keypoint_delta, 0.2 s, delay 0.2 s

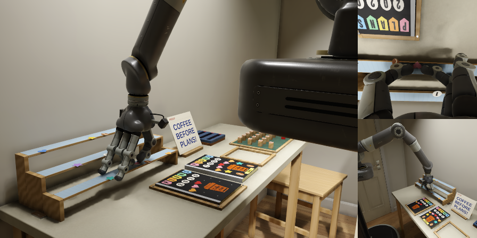R -123 330 928, -5 100 2, -55 -1 -83, 16, tips 0 -21 158, 30 101 174, 0 18 160, -30 103 173. Base. Camera 399, 0 21 98, 100 -2 0

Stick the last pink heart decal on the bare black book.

R499497499493499490509499514t500505498i500505496m500494497r500504497
